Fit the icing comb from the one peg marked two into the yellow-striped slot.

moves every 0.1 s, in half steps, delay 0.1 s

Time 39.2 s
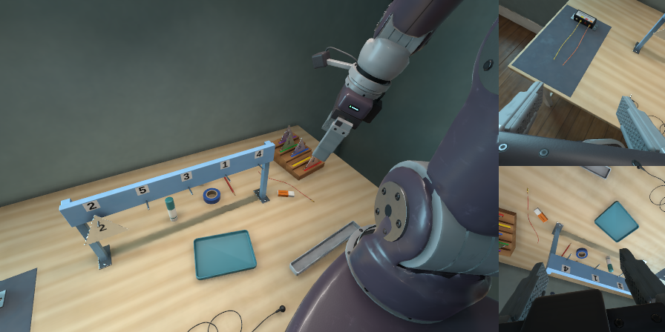C541 R541572356476596514461504408094e551469299 L428588223446570547566499575094e475481200

hold
R490500501501498498500
R472500501504494497500
R447500501505488496500
R420500500507484492500
R401502498509480491500
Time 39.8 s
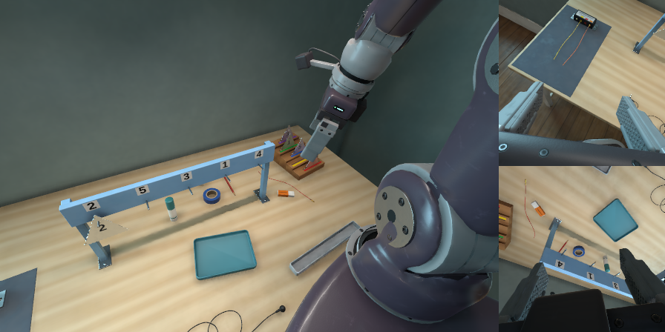C541 R532572357479596515467508406094e549468298 L428588223446570547566499575094e475482200

R387506495511476492500
R379508493511474492500
R378508491511474492500
R379512484510474494500
R380514478512474495500
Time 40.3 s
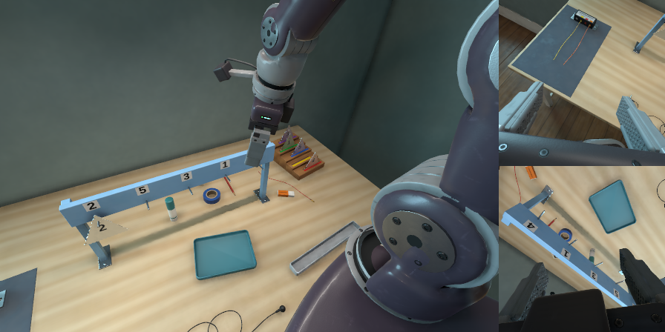C541 R501574355485597521490520402094e540470303 L428588223446570547566499575094e475482200

R383518473511476497500
R385522469511476497500 L501498498
R385524465511476497500
R388526460511478497500
R399528459511480497500
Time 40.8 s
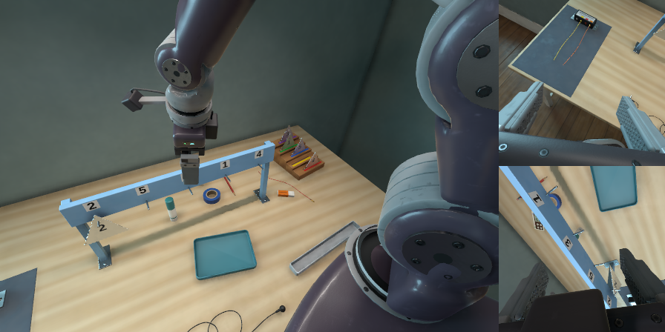C541 R468580347486595528514530406094e521476306 L428588223446570547566499576094e475481200

R415526460510482499500
R421524462509484500500
R421528457511484501500
R422532451511484501500
R421534444511484501500
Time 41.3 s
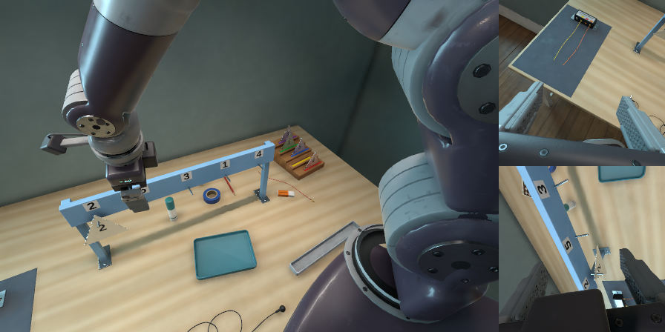C541 R444588335483592535529538412094e505487302 L427588223446570547566499575094e475481200

R414538437512484502500
R419540436512486502500
R429538439512488502500
R445530450510490503500
R466520466507492504500e493564480 Le498500499
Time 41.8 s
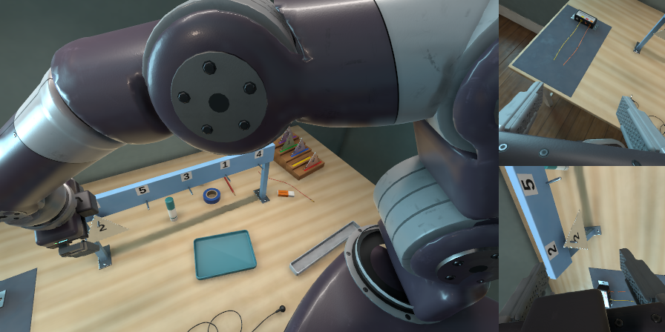C541 R422599318479588543539548421094e496514291 L427588223446570547566499575094e475481200

R483510482e499540488 Le496500498
R497504494
hold
hold
hold
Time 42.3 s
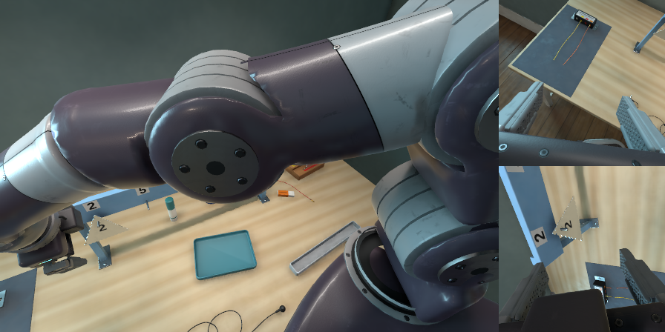C541 R418601315477587544541550423094e495523288 L428588223446570547566499575094e475481200

hold
hold
R504496500
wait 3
R501498512498498499460
R500496525495498497460
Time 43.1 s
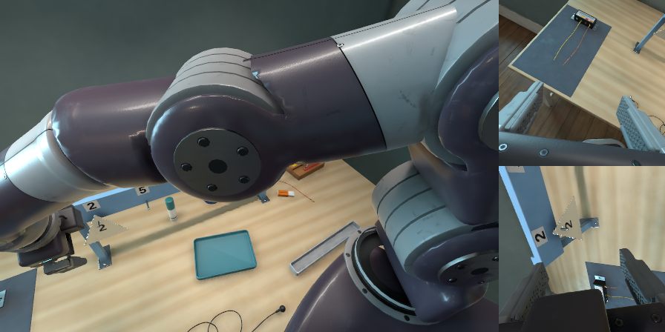C541 R419601315476587544541550423094e496523289 L428588223446570547566499575094e474481200

R498496542491500495460
R496496553489500494460
R494502558488500493500
R495508556488500493500e476502539
R496524541e478506529 Le500498500
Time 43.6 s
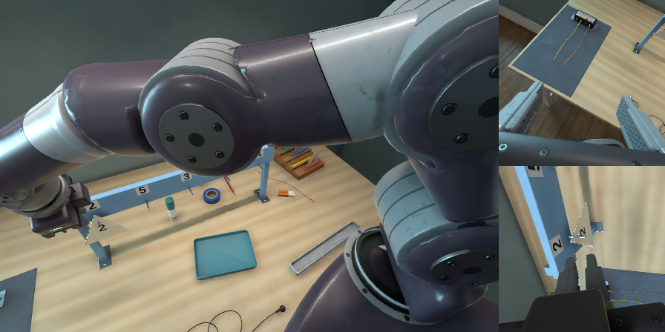C541 R417601326481591536544541420014e492523296 L428588223446570547566499575094e474481200

R497536523497500501500e482520516
R499538511e489526508
R500532504e494526503 Le500500500
R502528501
R504522500500500500500
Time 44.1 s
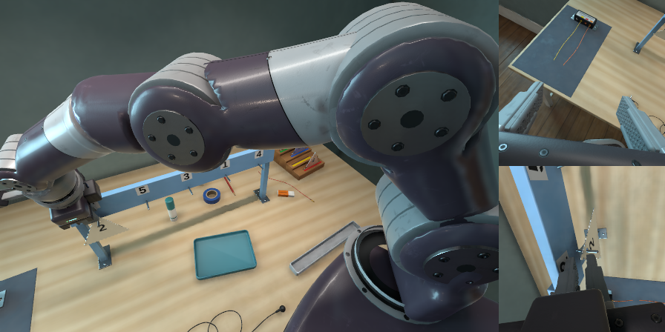C541 R415610333482593533544537418014e487528301 L428588223446570547566499575094e475481200

R504512500
R502504501
hold
hold
R503500499500500500486
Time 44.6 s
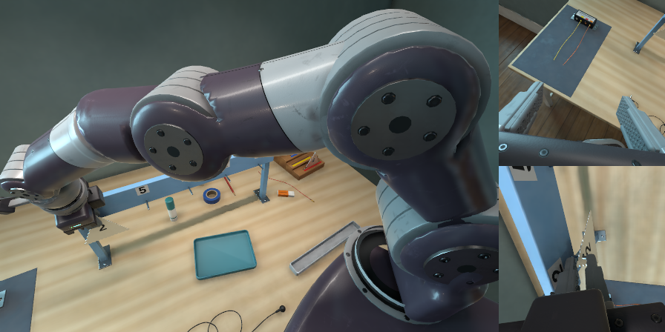C541 R415613333482593533544537418014e487530301 L428588223446570547566499575094e475481200

hold
hold
hold
hold
hold
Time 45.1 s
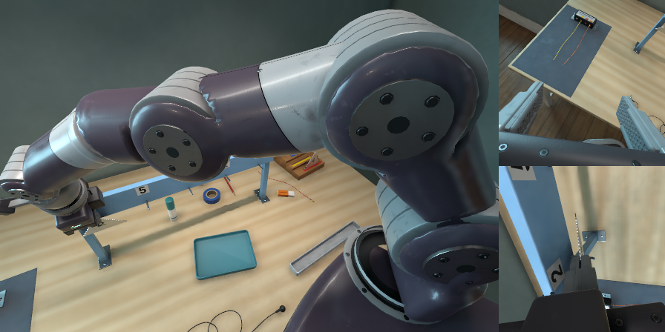C541 R415613333483593533544537418001e487530301 L428588223446570547566499575094e475481200

R503496499
R505496496
R508496489
R510494485
R513494480
R521496475
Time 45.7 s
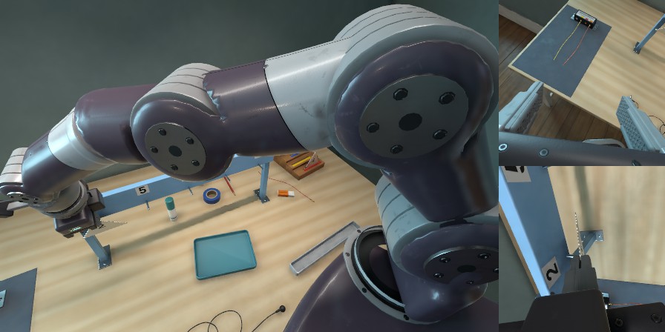C541 R416613331482593533544537419001e488529300 L428588223446570547566499575094e475481200

R534490466
R551486464496500503500
R578490486493498505500
R602496514489496508500
R614498530487496507500
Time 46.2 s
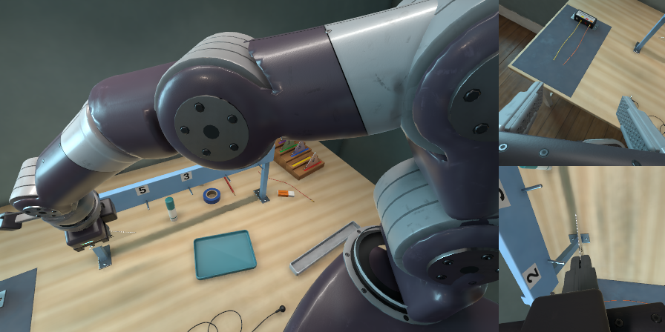C541 R428611324480593531544537418001e498520296 L427588223446570548566499575094e475481200

R615498535491498504500e572450519
R611498538493498501500e555446521 Le504502502
R611498540
R610498544497498496500
R611496547500496496500
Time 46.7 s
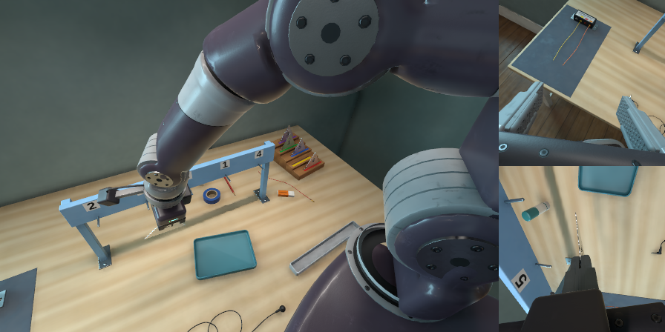C541 R458611333474594523545533417001e517506301 L428588223446570548566499575094e475482200

R612498549501496494500
R608498552502498492500
R606498555505498491500
R606498555506498489500
R607496558507498488500
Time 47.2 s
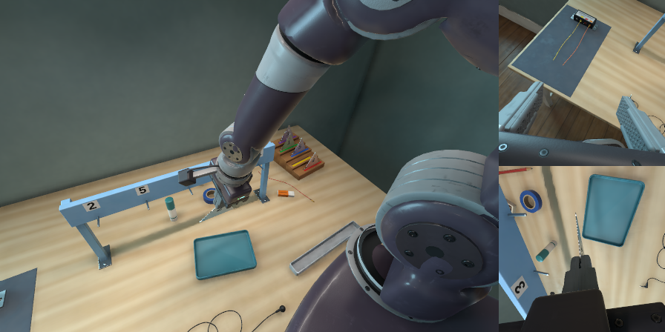C541 R488610347478595523549532419001e529498307 L428588223446570548566499575094e475482200

R609496564507498488500
R608496565509498487500
R610496566509498487500
R610492566510500485500e540502522
R607490567511500483500e545510506
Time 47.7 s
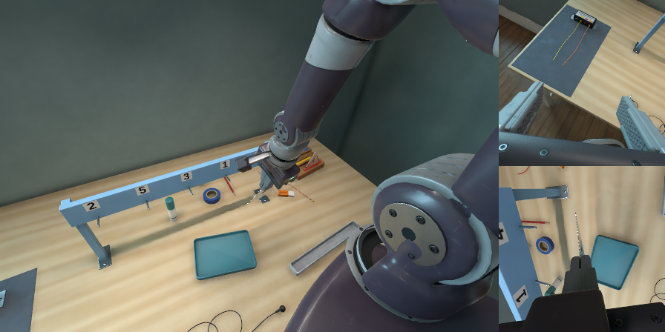C541 R516610363487595530555532423001e536494317 L428588223446570548566499575094e475482200

R600490563513500484500e539514499
R586488556512500486500e530512498
R564488542509500487500 Le494498499
R540492526506500489500
R519494515
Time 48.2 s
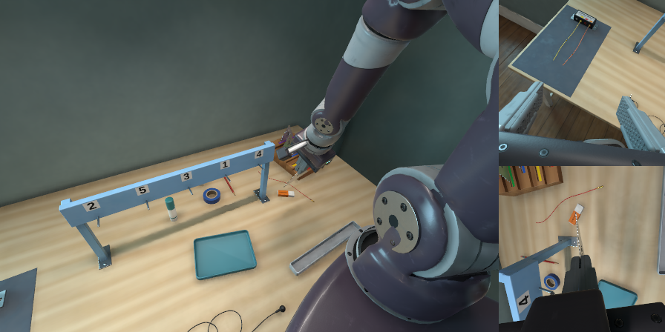C541 R540609378497592538559532426001e546496321 L428588223446570547566499575094e475482200

hold
hold
hold
B501496500
B505485500
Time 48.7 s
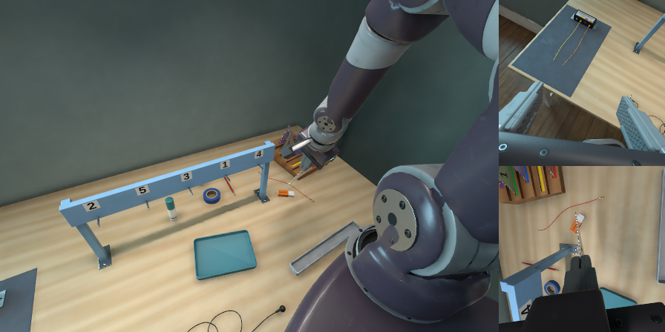C541 R542608380500592539560532426001e546497320 L428588223446570547566499575094e475481200

B509470500
B512458500
R506508515 B514452500
B514452500
B512460500
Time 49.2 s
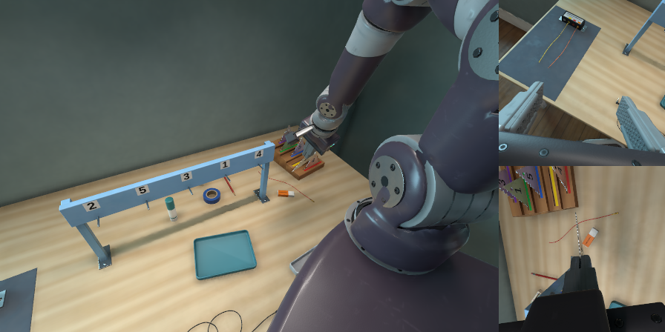C541 R548608397500592539560532426001e551497338 L433588240446570547566499575094e480481218

B508473500
hold
hold
hold
hold
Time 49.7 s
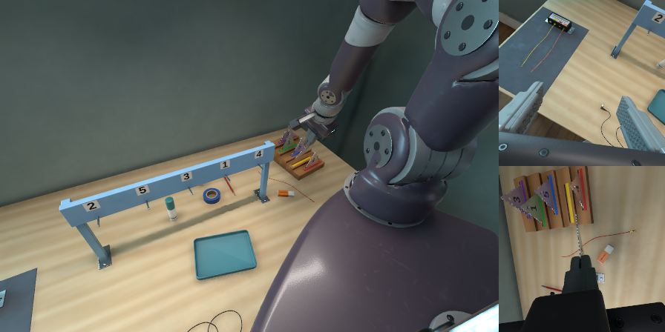C541 R551608409500592539560532426001e555496349 L436588253446570547566499575094e483482229

hold
hold
hold
hold
hold
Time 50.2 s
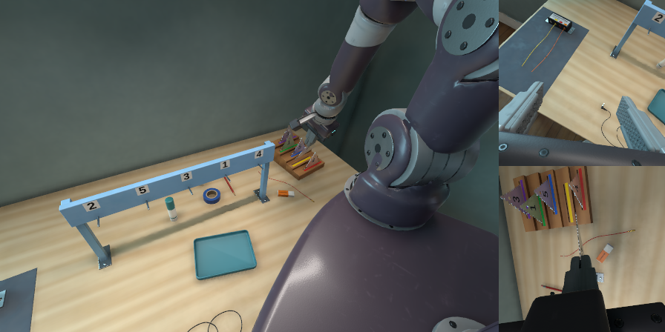C541 R551609410500592539560531426001e555497350 L437588253446570547566500575094e483481230

hold
R502502513498500499500
R504508527494500499500
R505512546488502496500
R506514560487502495500
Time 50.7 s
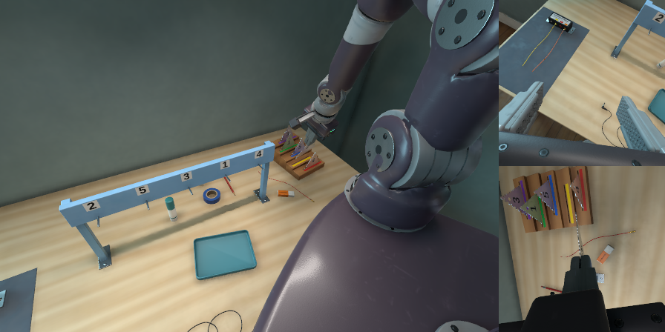C541 R551609412500593537560530426001e554496355 L436588252446570548566499575094e483481230

R508518566486502497500
R508518568486500497500
R509520571485500494500
R509520575483502493500
R509528571484502496500
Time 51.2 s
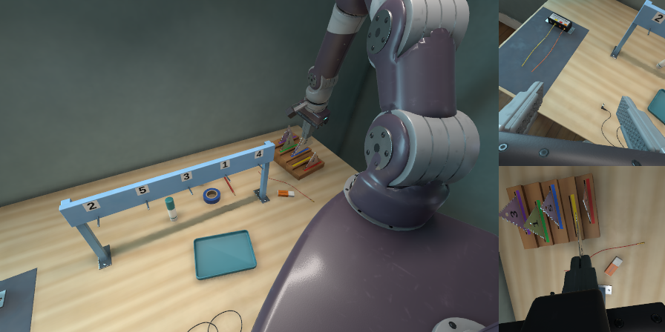C541 R553615430505597522560515421001e553499381 L436588253446570547566499575094e483481230

R507544558486502497500
R506554540488500496500
R504558518493500496500
R503550504497500496500
R501534498499500497500
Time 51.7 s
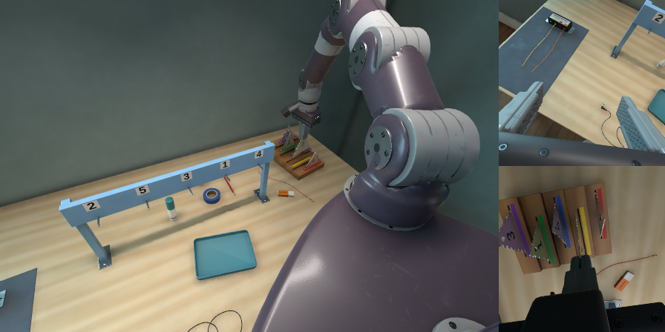C541 R555629443508599508559501419001e553519392 L436588253446570547566499575094e483481230

R501518498
R501504498
hold
hold
hold
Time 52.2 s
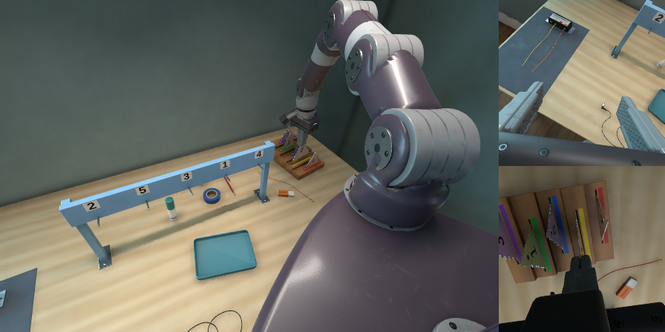C541 R555634443509599507559500419001e552524394 L436588253446570547566499575094e483481230

hold
R500496496
hold
hold
R499498497
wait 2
R503500499500502500500
R504504502
R504506502499502502500
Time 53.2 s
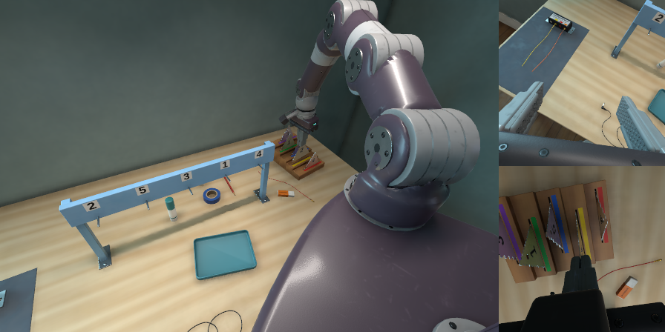C541 R555634443509599507559500419001e552524394 L436588253446570547566499575094e483481230

R503508499
R501508498500500500500
R501508498
R499506497
R497504494
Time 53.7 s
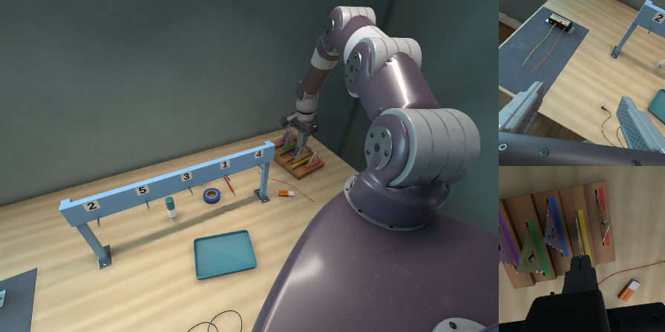C541 R555637444509599506558500419001e553527395 L436588253446570547566499575094e483481230

R497504494
R499506497498500504500
R503506499493500508500
R504504500493500508500
R504504500495500509500
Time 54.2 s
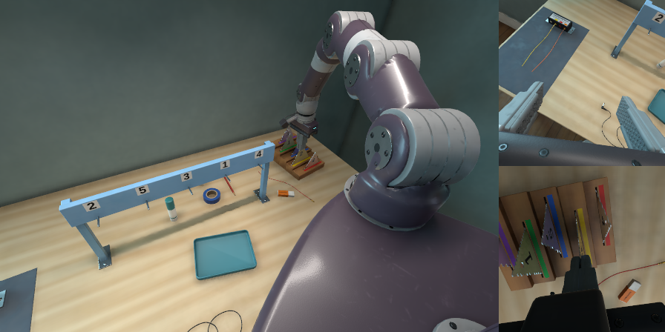C541 R555639443507600504558500419001e554529395 L436588253446570547566499575094e483481230

R504504500496500507500
R504504500497500505500
R504504500498500504500
R503504499
R501504498
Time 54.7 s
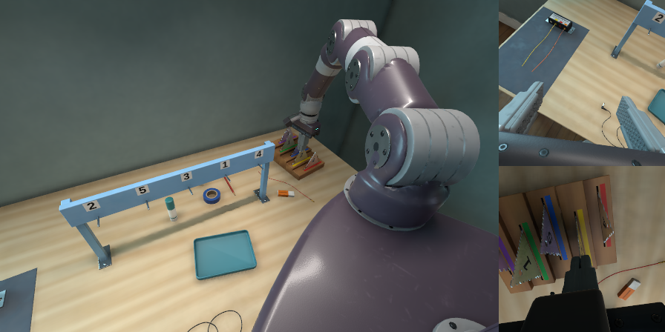C541 R556641444501600500558500419001e557533396 L436588253446570547566499575094e483481230

R501502498
R499504497
R499506497
R501498498
hold
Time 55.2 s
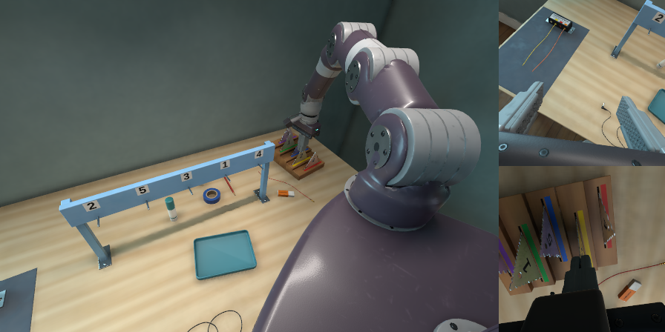C541 R556642444501600500558500419001e557534397 L436588252446570547566499575094e483481230

hold
hold
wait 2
R499498497500500500523
hold
hold
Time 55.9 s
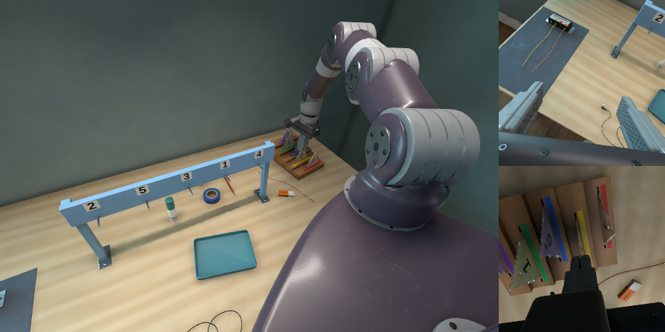C541 R556642444501600500558500419012e557534396 L436588253446570547566499575094e483481230

hold
R501494498
R501480498
R499462497500500500512
R499440493504500500500
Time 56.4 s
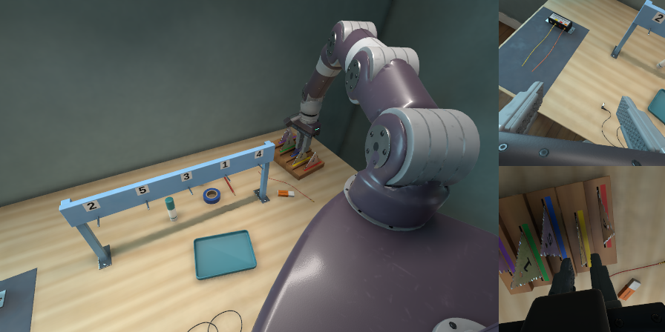C541 R556640445501600500558500419024e557533396 L436588253446570547566499575094e483481230

R499420488509500500527
R502420480521500500500
R502430471530500500523
R500438466531500501500
R499446468531500501509
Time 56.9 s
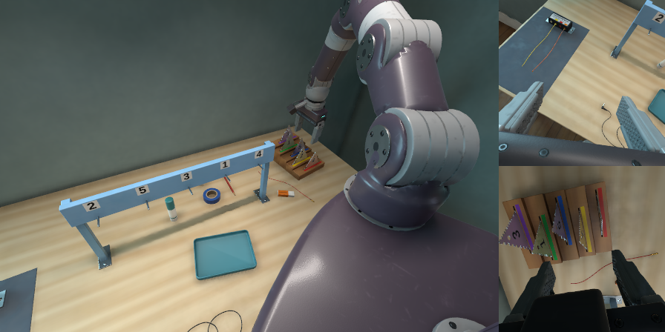C541 R556622441501599516558512420085e557511388 L436588253446570547566499575094e483481230

R501460478525500500500
R501474485513500500500
R499488493506500501500
hold
hold
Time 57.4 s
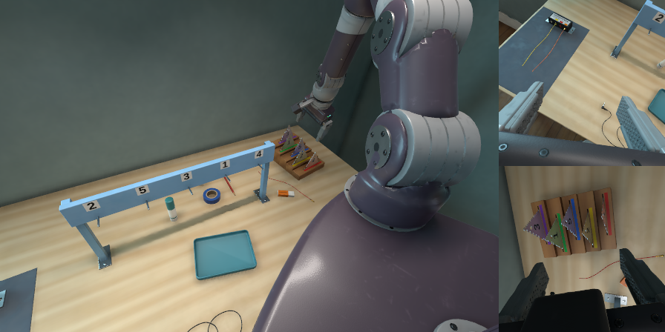C541 R557612436500594535558528424094e557499380 L436588252446570547566499575094e483481230

R499498497
hold
hold
R501498498
hold
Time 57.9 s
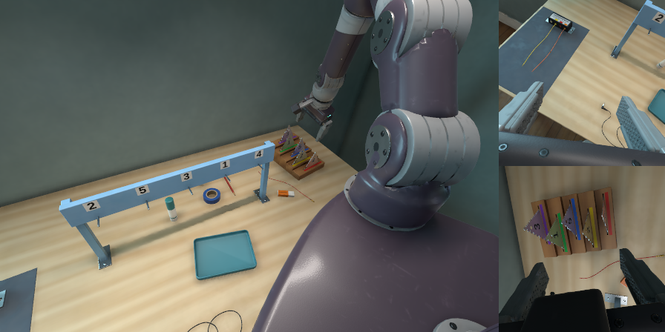C541 R556613436500594535558528424094e557499380 L436588253446570547566499575094e483481230

hold
hold
hold
hold
hold
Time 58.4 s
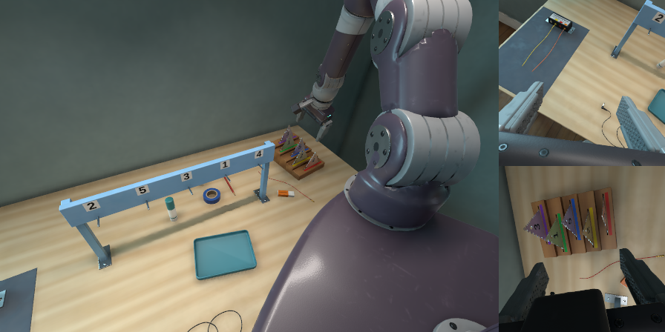C541 R556613436500594535558528424094e557499380 L436588253446570547566499575094e483481230

done
